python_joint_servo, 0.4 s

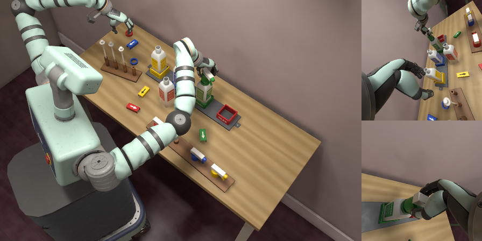R joints 102 20 -56 61 86 -122 114, 653 0 209, -2 -3 -100, 94 -34 -1, 32, tips 14 16 104, 20 62 105, 5 60 105. L joints 56 115 -18 120 139 -74 28, 427 309 306, 0 0 -100, -87 50 0, 40, tips 12 -13 105, 20 -66 105, 6 -66 105. Torso joints 179. Base. Camera 75 -755 1385, 27 45 -85, 86 -51 0
right.servo_j([1.779, 0.349, -0.970, 1.061, 1.508, -2.128, 1.990])
right.gripper.move(0.032)
right.move_thumb(0.014, 0.016, 0.104)
right.move_index(0.020, 0.062, 0.105)
right.move_middle(0.005, 0.060, 0.105)
left.servo_j([0.973, 2.001, -0.314, 2.094, 2.427, -1.300, 0.495])
left.gripper.move(0.040)
left.move_thumb(0.012, -0.013, 0.105)
left.move_index(0.020, -0.066, 0.105)
left.move_middle(0.006, -0.066, 0.105)
torso.move(0.179)
base.move(0.000, 0.000, 0.000)

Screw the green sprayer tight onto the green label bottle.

right.servo_j([1.777, 0.397, -1.016, 1.244, 1.400, -2.150, 2.119])
right.gripper.move(0.045)
right.move_thumb(0.012, 0.010, 0.104)
right.move_index(0.020, 0.069, 0.105)
right.move_middle(0.005, 0.068, 0.105)
left.servo_j([0.973, 2.003, -0.315, 2.094, 2.428, -1.298, 0.494])
left.move_index(0.020, -0.065, 0.106)
